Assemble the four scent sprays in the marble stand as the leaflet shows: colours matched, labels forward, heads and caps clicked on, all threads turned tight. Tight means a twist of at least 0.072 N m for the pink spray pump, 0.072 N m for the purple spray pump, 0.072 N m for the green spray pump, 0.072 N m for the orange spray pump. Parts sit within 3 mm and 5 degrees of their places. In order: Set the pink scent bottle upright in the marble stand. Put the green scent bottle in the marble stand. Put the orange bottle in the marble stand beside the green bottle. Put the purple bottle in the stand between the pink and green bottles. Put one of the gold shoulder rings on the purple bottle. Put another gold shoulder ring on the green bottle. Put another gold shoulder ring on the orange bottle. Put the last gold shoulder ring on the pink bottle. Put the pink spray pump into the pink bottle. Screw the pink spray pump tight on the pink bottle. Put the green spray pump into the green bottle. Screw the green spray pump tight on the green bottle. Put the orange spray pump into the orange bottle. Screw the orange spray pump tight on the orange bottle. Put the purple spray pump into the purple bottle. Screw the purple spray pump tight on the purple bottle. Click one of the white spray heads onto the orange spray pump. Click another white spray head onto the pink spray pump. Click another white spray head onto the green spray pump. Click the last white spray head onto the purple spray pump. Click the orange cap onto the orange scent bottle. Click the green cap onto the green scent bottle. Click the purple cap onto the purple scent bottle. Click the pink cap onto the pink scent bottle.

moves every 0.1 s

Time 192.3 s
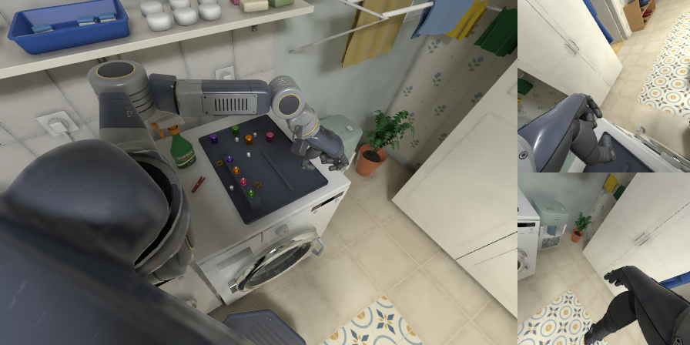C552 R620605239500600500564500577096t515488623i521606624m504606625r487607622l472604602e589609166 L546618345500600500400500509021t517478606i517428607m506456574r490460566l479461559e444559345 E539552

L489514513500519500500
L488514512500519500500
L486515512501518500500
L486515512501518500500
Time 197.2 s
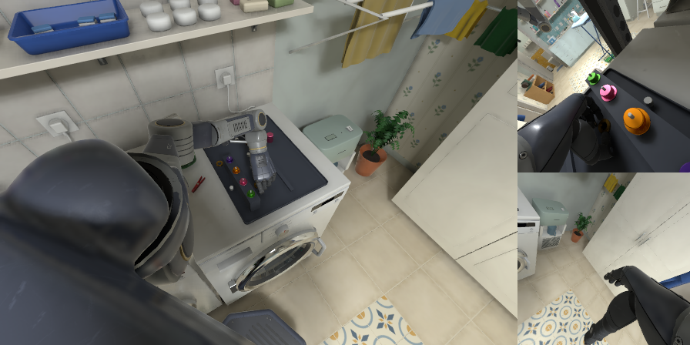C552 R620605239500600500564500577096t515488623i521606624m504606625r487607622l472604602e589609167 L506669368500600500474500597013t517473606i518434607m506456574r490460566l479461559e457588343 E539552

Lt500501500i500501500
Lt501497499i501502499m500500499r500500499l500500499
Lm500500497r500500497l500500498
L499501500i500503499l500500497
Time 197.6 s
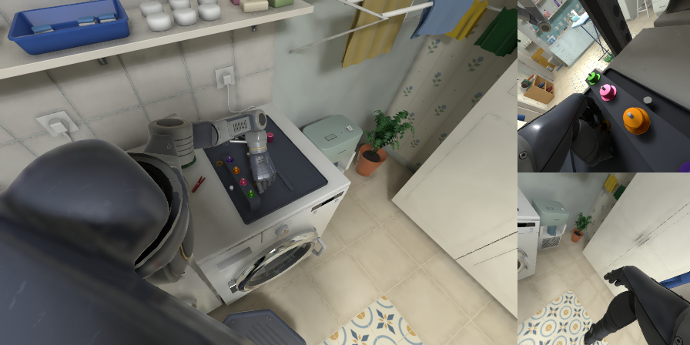C552 R620605239500600500564500577096t515488623i521606624m504606625r487607622l472604602e589609166 L506669368500600500474500597012t517473606i518435607m506456573r490460565l479461559e457588343 E539552

Lt500497499i500504499m500500497r500500497
L499502499m500500497r500499498l501499498
Lt500497499r500499498
hold
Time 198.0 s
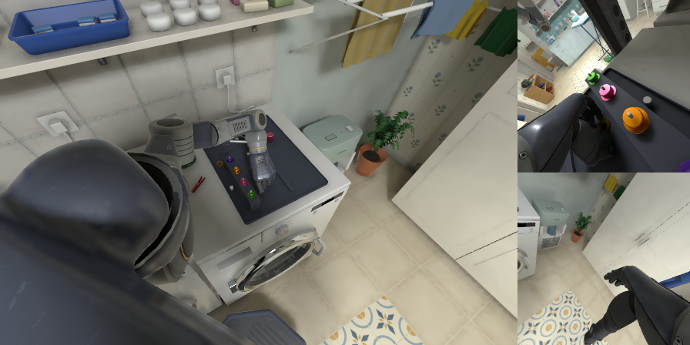C552 R620605239500600500564500577096t515488623i521606624m504606625r487607622l472604602e589609167 L506669369500600500474500597011t517472606i518435607m506456569r490459561l479460555e457588343 E539552

Lt501496498i501506498m500500498r500499498l500499498
hold
L500501499t500495498i501507498m500500497r500499497l500500498
Lt500494498m500500497l500499498
Li501508497r500499497
hold
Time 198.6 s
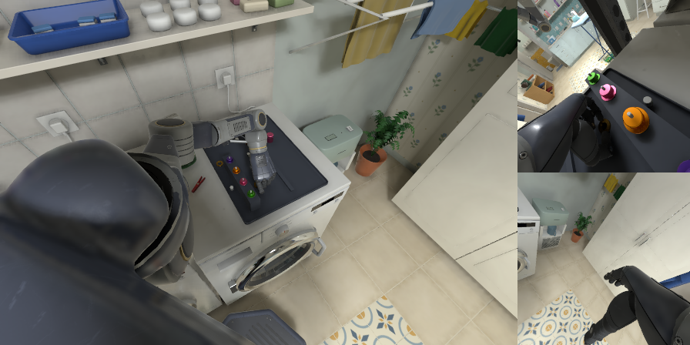C552 R620605239500600500564500577096t515488623i521606624m504606625r487607622l472604602e589609167 L506669368500600500474500597011t517472606i518435607m506456565r490458557l478458552e457588343 E539552

L500499499m500499498r500499498l500500499
L500496499
L500492499
L501483499500498500500
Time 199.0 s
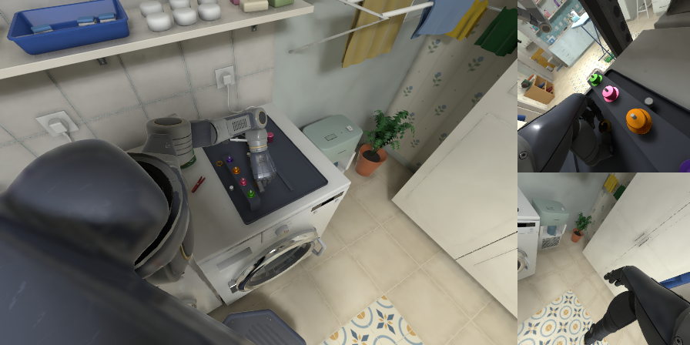C552 R620605239500600500564500577096t515488623i521606624m504606625r487607622l472604602e589609166 L506666368500600500474500597012t517472607i518436607m506455563r490457556l478459551e456588343 E539552

L503473499500495500500
L508463498500491500500
L512457498500487500500e485482502
L516454498499483500500e486481502
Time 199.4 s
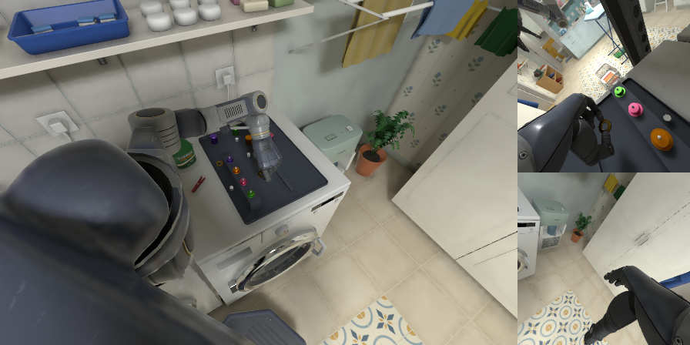C552 R620605238500600500564500577096t515488623i521606624m504606625r487607622l472604602e589609166 L510650368500600500459500591012t517472607i518436607m506455563r490457556l478459551e450582344 E539552

L518454498499482500500e487483500
L518455497500481500500e488485500
L519456497500481500500e489485499
L520458497500481499500e493485501
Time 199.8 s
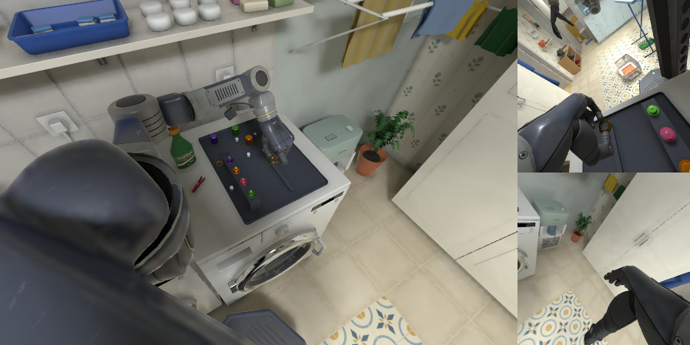C552 R620605239500600500564500577096t515488623i521606624m504606625r487607622l472604602e589609166 L519630367500600500435500576012t517472607i518436607m506455563r490457556l478459551e445575344 E539552

L521459496500481499500e494484501
L523460496500481500500e497482502
L524460496500482500500e499481502
L525461495499482499500e502481503
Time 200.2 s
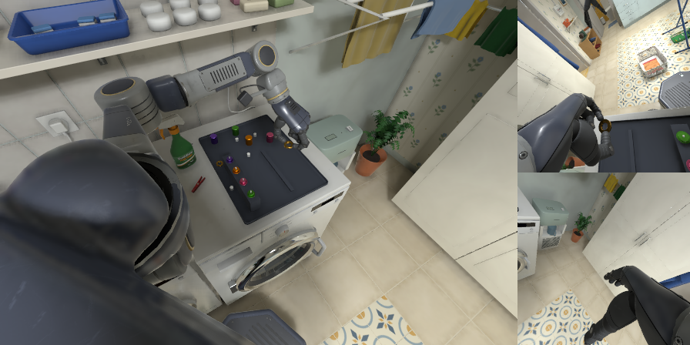C552 R620605239500600500564500577096t515488623i521606624m504606625r487607622l472604602e589609166 L529613366500600500416500555012t517472607i518436607m506455563r490457556l478459551e443567344 E539552

L525461495500481499500e503480503
L526462494500481500500e506476504
L527462494500481500500e510472504
L527462494500481500500e511471503
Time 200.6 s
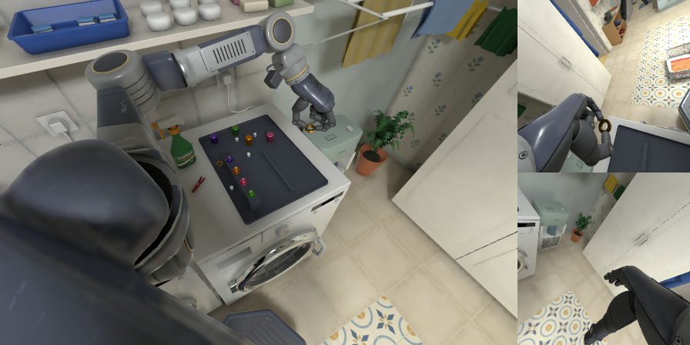C552 R620604239500600500564500577096t515488623i521606624m504606625r487607622l472604602e589609166 L541596364500600500404500528012t517472607i518436607m506455563r490457556l478459551e445555346 E539552

L527463495500482499500e512472502
L525467495500484499500e514477502
L521472495500486500500e515489503
L515479496500489500500e514499504
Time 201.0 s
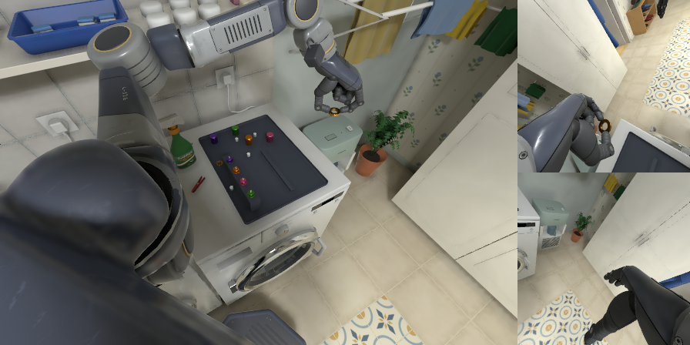C552 R620605239500600500564500577096t515488623i521606624m504606625r487607622l472604602e589609167 L551582362500600500400500506012t517472607i518436607m506455563r490457556l478459551e451546347 E539552

L511485498500492500500e512504504
L505492499
L500497499
hold
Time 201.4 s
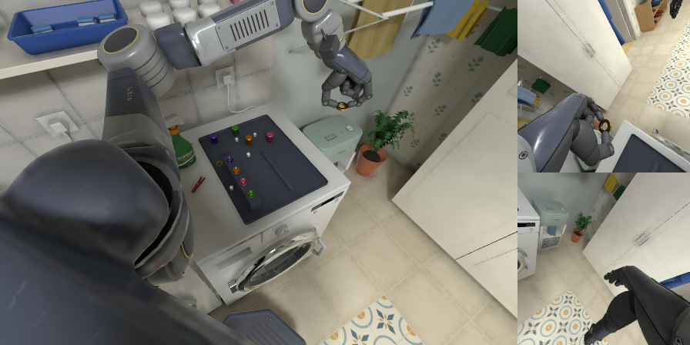C552 R620605239500600500564500577096t515488623i521606624m504606625r487607622l472604602e588609166 L554580361500600500400500501012t517472607i518436607m506455563r490457556l478459551e454547348 E539552

hold
hold
Lt500493496l500500499
hold
L498500499
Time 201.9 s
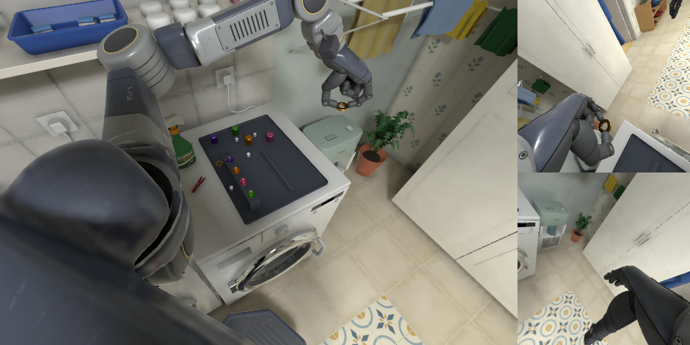C552 R620605239500600500564500577096t515488623i521606624m504606625r487607622l472604602e589609166 L554580361500600500400500501012t517472607i518435607m506455563r490457556l478458551e454547348 E539552

L498500499
hold
hold
Le501505501
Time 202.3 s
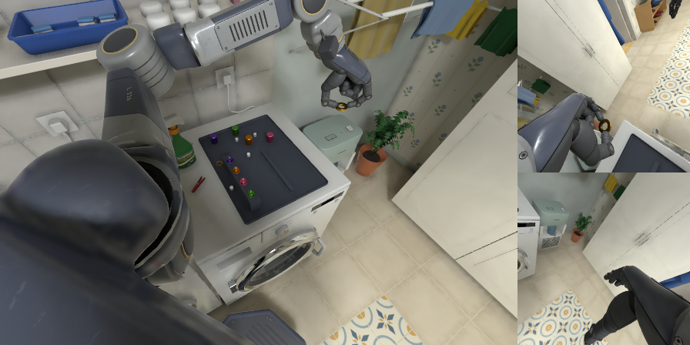C552 R620605239500600500564500577096t515488623i521606624m504606625r487607622l472604602e589609166 L553580361500600500400500501012t517472607i518435607m506455563r490457556l478459551e454547348 E539552

Le505513503
Le507520504
hold
hold
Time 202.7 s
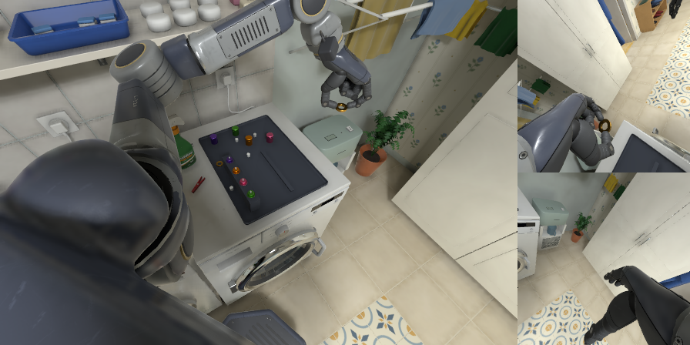C552 R620605238500600500564500577096t515488623i521606624m504606625r487607622l472604602e588609166 L553580361500600500400500501012t517472607i518435607m506455563r490457556l478459551e456553349 E539552

hold
hold
B500500505
B500500515
B500500527
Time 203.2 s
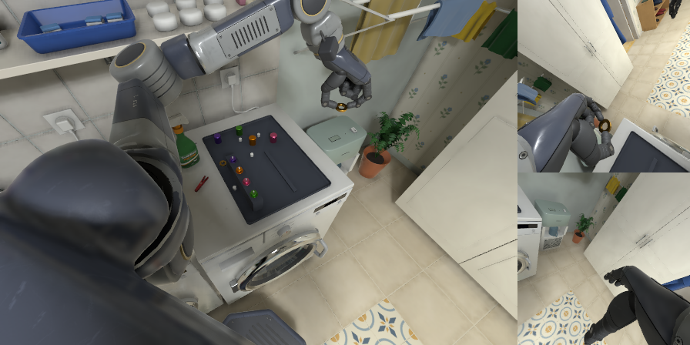C552 R620605239500600500564500577096t515488623i521606624m504606625r487607622l472604602e587609166 L553580361499600500400499501012t517472607i518435607m506455563r490457556l478459551e457553349 E539552

L498500500500499499500 B500500538
B500500548
B500500557
L499499499 B500500565
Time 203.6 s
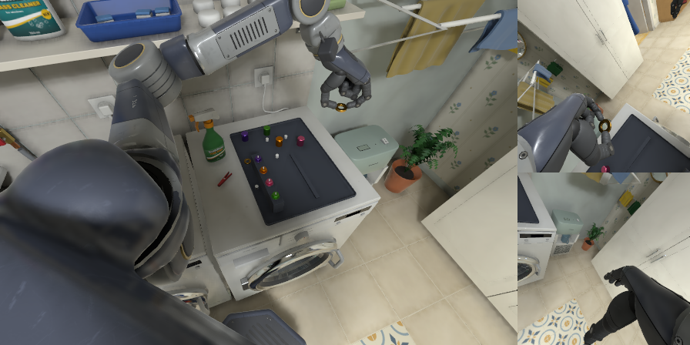C552 R620605239500600500564500577096t515488623i521606624m504606625r487607622l472604602e587609164 L553580361500600500400500500012t517472607i518435607m506455563r490457556l478459551e458553350 E539552

B500500570
B500500574
B500500577
B500501577
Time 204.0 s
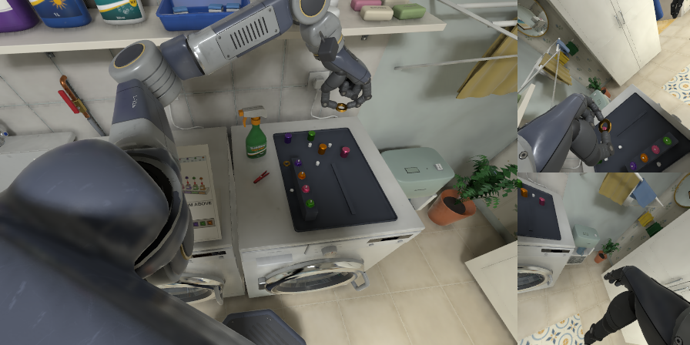C552 R620605238500600500564500577096t515488623i521606624m504606625r487607622l472604602e586609164 L553580361500600500400500500012t517472607i518435607m506455563r490457556l478459551e459553350 E539552

B500501575
B500500572
B500500568
B500500561
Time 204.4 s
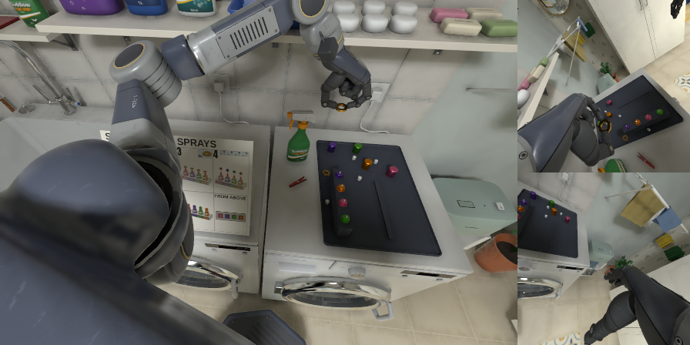C552 R620605238500600500564500577096t515488623i521606624m504606625r487607622l472604602e587609164 L553580361500600500400500500012t517472607i518435607m506455563r490457556l478459551e458553350 E539552

B500500552
B500500543
B501500533
B500500522
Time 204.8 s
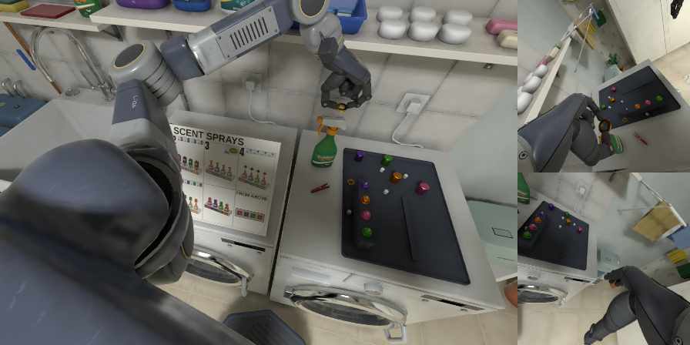C552 R620605238500600500564500577096t515488623i521606624m504606625r487607622l472604602e588609166 L553580361501600500400501500012t517472607i518435607m506455563r490457556l478459551e456553349 E539552

B500500510
hold
hold
hold
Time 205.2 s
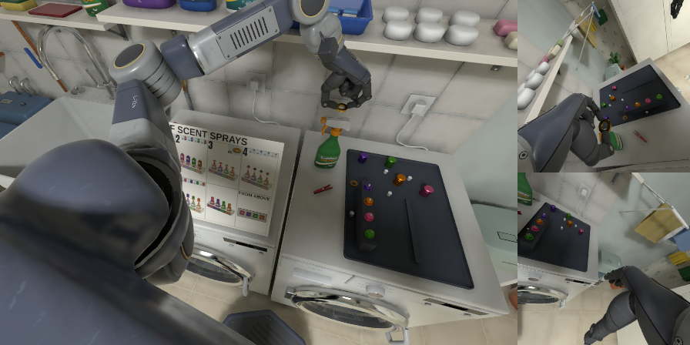C552 R620605239500600500564500577096t515488623i521606624m504606625r487607622l472604602e588609167 L553580361500600500400500500012t517472607i518435607m506455563r490457556l478459551e455553349 E539552

hold
hold
L498490499
L498479499500499500500
L496469499500497500500t499493497
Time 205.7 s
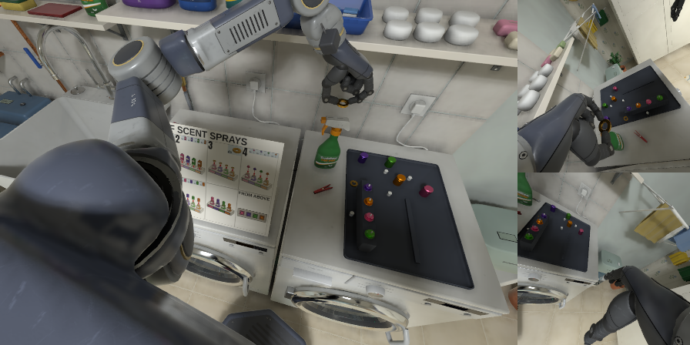C552 R620605238500600500564500577096t515488623i521606624m504606625r487607622l472604602e588609166 L553576361500600500400500499012t517472607i518435607m506455563r490457556l478459551e456551349 E539552

L492462499500494500500
L483461499500487500500e497491498
L476465500500480500500e495501499
L472477501500477500500e490504498
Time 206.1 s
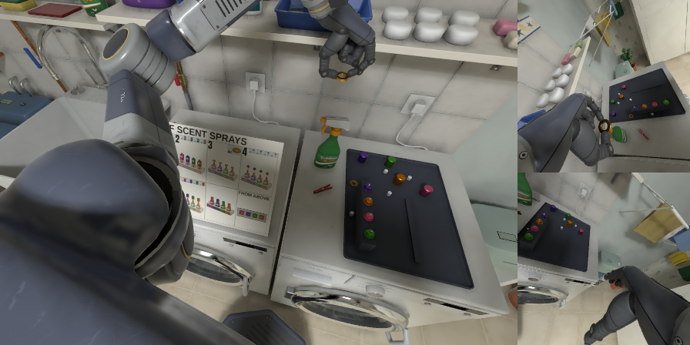C552 R620605239500600500564500577096t515488623i521606624m504606625r487607622l472604602e588609167 L547560361501600500402501481011t516472607i518435608m506455563r490457556l478459551e454547348 E539552

L471489501500476500500e485502496
L471498501500475500500e481501494
L472503501500475501500e482501494
L474506501500476501500e484501494
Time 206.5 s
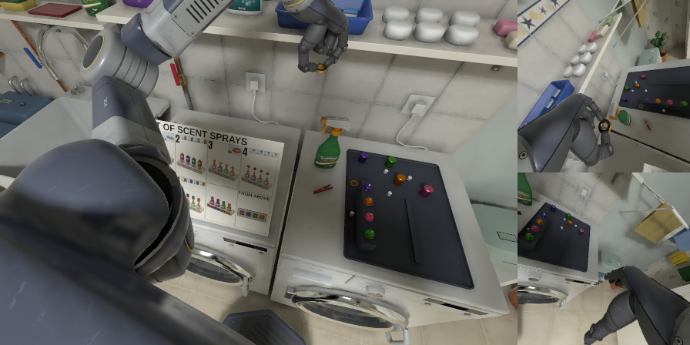C552 R620605239500600500564500577096t515488623i521606624m504606625r487607622l472604602e588609166 L535558362501600500416501446011t516472607i518435608m506455563r490457556l478459551e446548345 E539552

L476508501500476500500e484499493
L478510501499475500500e485496493
L479512502499475500500e487494493
L480514502500476501500
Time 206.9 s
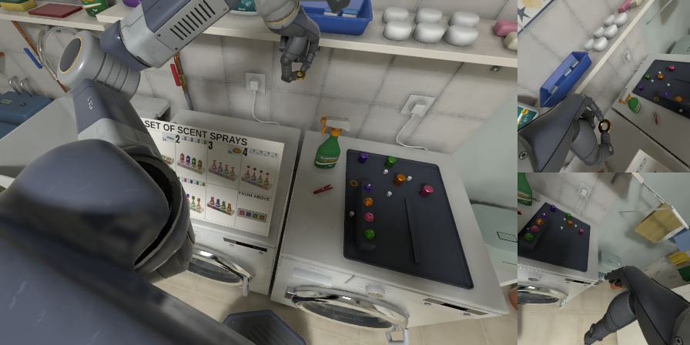C552 R620605239500600500564500577096t515488623i521606624m504606625r487607622l472604602e588609167 L525563364501600500442500419011t516472607i518435608m506455563r490457556l478459551e439548342 E539552

L482515503500476501500e496500498
L484516503500475500500e501504501
L486518503500475500500e501501501
L486519504500475500500e502496500
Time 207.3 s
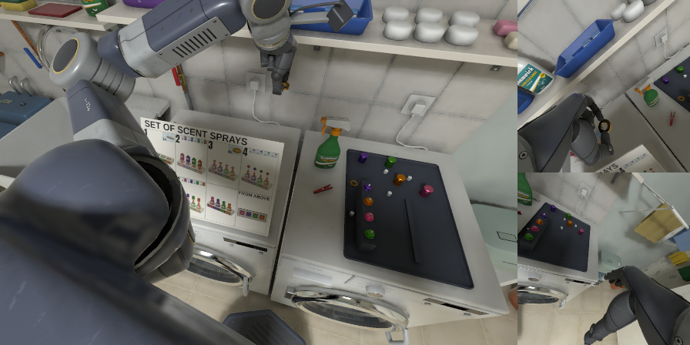C552 R620605239500600500564500577096t515488623i521606624m504606625r487607622l472604602e588609167 L518570365501600500476500403012t516472607i518435608m506455563r490457556l478459551e438548342 E539552

L486519504500475501500e504498502
L487520504500476501500e506502504
L487522505500476500500e505497502
L485524507500475500500e504496501
